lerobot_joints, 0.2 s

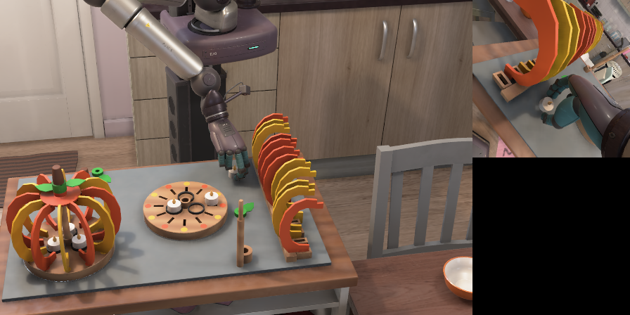R joints 74 76 52 127 -152 32 80, 429 -77 32, 0 0 -100, 98 18 0, 41, tips 15 18 124, 24 75 126, 6 75 125, -10 40 66, -22 39 60. Torso joints 820. Base. Camera 1829 -633 1076, -77 31 -56, 37 93 1
{"j1.pos": 74.3, "j2.pos": 76.2, "j3.pos": 51.5, "j4.pos": 126.7, "j5.pos": -152.1, "j6.pos": 31.7, "j7.pos": 80.3, "grip.pos": 43, "thumb_x.pos": 14.9, "thumb_y.pos": 18.4, "thumb_z.pos": 124.4, "index_x.pos": 24.2, "index_y.pos": 74.8, "index_z.pos": 125.7, "middle_x.pos": 6.5, "middle_y.pos": 74.7, "middle_z.pos": 125.2, "ring_x.pos": -9.6, "ring_y.pos": 40.2, "ring_z.pos": 65.6, "little_x.pos": -21.7, "little_y.pos": 39.5, "little_z.pos": 59.8, "t1.pos": 820.2, "forward.pos": 0.0, "left.pos": 0.0, "turn_left.pos": 0.0}

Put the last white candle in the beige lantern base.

{"j1.pos": 75.2, "j2.pos": 77.6, "j3.pos": 52.5, "j4.pos": 126.6, "j5.pos": -150.8, "j6.pos": 32.5, "j7.pos": 77.8, "grip.pos": 33, "thumb_x.pos": 14.8, "thumb_y.pos": 22.6, "thumb_z.pos": 124.4, "index_x.pos": 23.2, "index_y.pos": 68.8, "index_z.pos": 125.7, "middle_x.pos": 6.5, "middle_y.pos": 70.5, "middle_z.pos": 125.2, "ring_x.pos": -9.7, "ring_y.pos": 40.6, "ring_z.pos": 65.1, "little_x.pos": -21.2, "little_y.pos": 39.5, "little_z.pos": 59.1, "t1.pos": 819.5, "forward.pos": 0.0, "left.pos": 0.0, "turn_left.pos": 0.0}
